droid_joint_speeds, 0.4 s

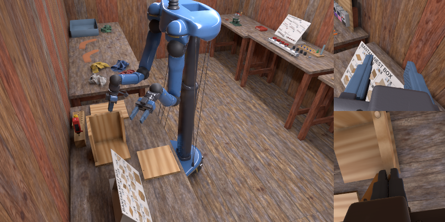R joints -43 29 84 -10 -102 39, 516 135 290, 26 1 -96, 0 -100 0, 6. L joints 46 -3 140 0 -63 0, 412 555 499, 67 69 -27, 72 -70 0, 50. Torso joints 808. Base. Camera 587 1560 1300, -26 -76 -60, -95 31 2

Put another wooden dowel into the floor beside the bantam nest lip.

[0.00, 0.01, 0.03, 0.00, -0.05, -0.01, 0.78, 0.00, -0.01, 0.02, 0.00, 0.00, 0.00, 0.47, 0.000, 0.000, 0.000, 0.000]
